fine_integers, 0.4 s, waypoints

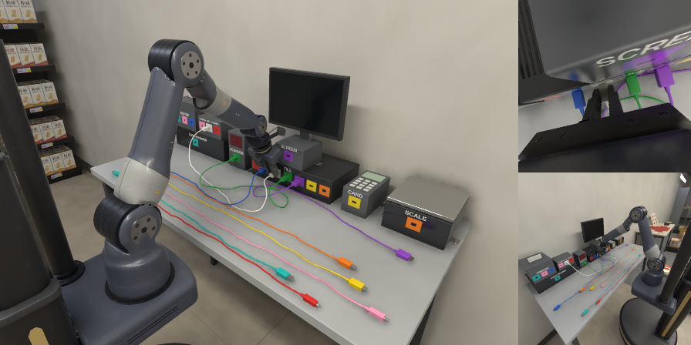R 606 35 53, 46 1 -89, 0 -100 -1, 15. Base. Camera -187 -618 551, 67 60 -44, 67 -74 0
60633,3524,5322,-30442,-3,-7357,1477,0,0,0

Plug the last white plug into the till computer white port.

60643,3477,5333,-30422,-4,-7455,2977,30,1,0
